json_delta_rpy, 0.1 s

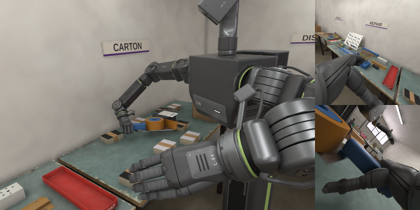R 334 -399 41, 2 37 -93, -3 93 37, 34, tips 72 -19 79, 16 28 67, 5 28 67, -7 22 64, -17 23 64. L 439 313 329, 0 -79 -62, -100 3 -4, 81, tips 13 21 98, 17 -99 98, 4 -100 99, -10 -101 96, -23 -97 79. Base. Camera 562 585 531, -36 -88 -30, -92 39 -4

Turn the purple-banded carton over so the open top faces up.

{"right": {"grip": 0.42}}
